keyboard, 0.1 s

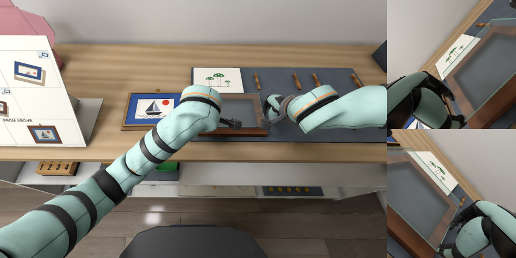R 212 431 291, 0 100 2, 1 -2 100, 16, tips 11 20 104, 12 60 105, 5 36 61. L 25 432 292, 1 100 2, -1 2 -100, 17, tips 11 -19 104, 13 -60 105, 5 -36 61. Base. Head 0 46. Camera 1255, 0 86 51, 100 0 0

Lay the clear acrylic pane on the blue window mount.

R> a21 w3 x1 L> a21 w3 x1
